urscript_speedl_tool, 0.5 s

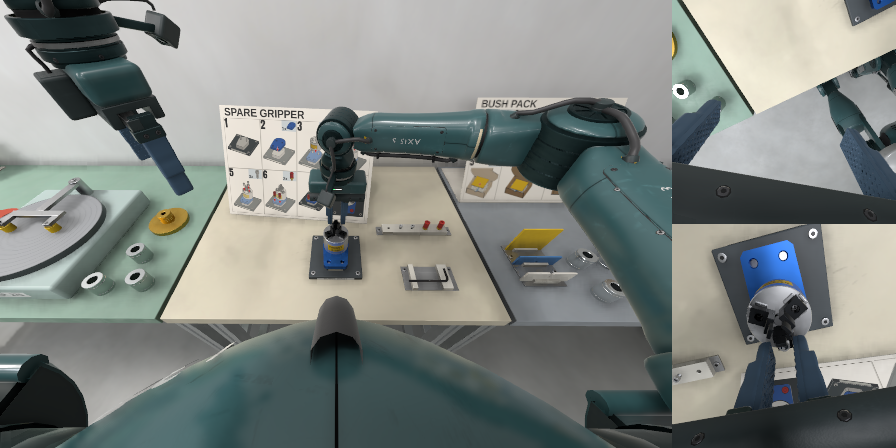R 1 381 361, -2 100 1, -100 -2 1, 18. L -239 173 262, -2 100 0, 76 1 -65, 110. Base. Head 0 48. Camera 1347, 0 74 67, 100 0 0

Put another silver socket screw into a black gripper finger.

speedl(in_tool([-0.029, -0.085, -0.045, -0.01, -0.01, -0.74]), a=5) # right
rq_move(198) # right
speedl(in_tool([0.000, 0.000, 0.000, 0.00, 0.00, 0.00]), a=5) # left
rq_move(0) # left
set_base([0.000, 0.000, 0.000])
set_head([0.00, 0.00])
